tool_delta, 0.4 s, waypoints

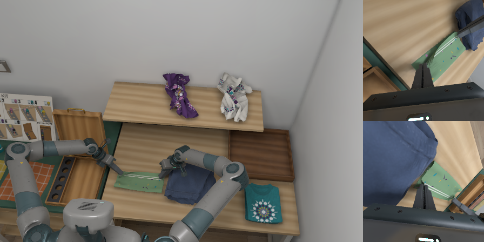R -131 1604 955, -47 88 3, -83 -43 -35, 3. L -364 1601 979, 47 88 -6, 74 -43 -52, 2. Base. Camera 1637, -1 76 64, 100 1 0

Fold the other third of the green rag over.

R499497503500499501502 L500498504500501498498 B500500500
